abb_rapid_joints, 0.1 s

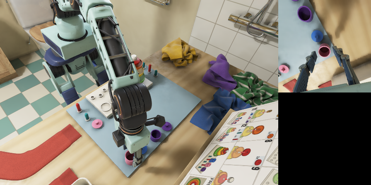R joints 11 62 -11 53 11 67 82, 668 -183 69, 0 1 -100, 98 -22 -1, 57. Torso joints 364. Base. Camera 839 -351 634, -46 50 -74, 70 71 4
MoveAbsJ [11.4,61.7,-10.9,52.9,10.8,66.6,81.8], vmax, fine, tool0;
g_MoveTo 57.2;
Set_torso [363.8];
Set_base [0.0,0.0,0.0];

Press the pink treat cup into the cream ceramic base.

MoveAbsJ [11.4,62.9,-10.8,53.7,11.0,64.5,81.6], vmax, fine, tool0;
Set_base [-0.2,-0.1,0.0];
